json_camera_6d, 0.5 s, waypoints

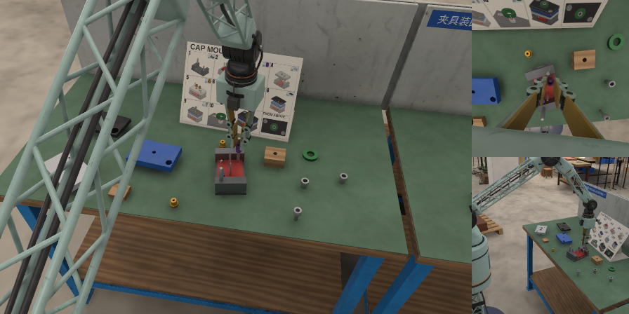R 10 -51 1202, -2 70 71, 92 29 -26, 19. Base. Camera 943, 2 -70 -71
{"arm": {"position": [0.010, -0.051, 1.202], "rotation": [0.390, -0.650, 0.652, 0.921, 0.290, -0.262], "gripper": 0.019}, "base": [0.000, 0.000, 0.000]}

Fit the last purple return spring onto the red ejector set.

{"arm": {"position": [0.009, -0.044, 1.208], "rotation": [0.390, -0.656, 0.646, 0.921, 0.289, -0.263], "gripper": 0.014}, "base": [0.000, 0.000, 0.000]}
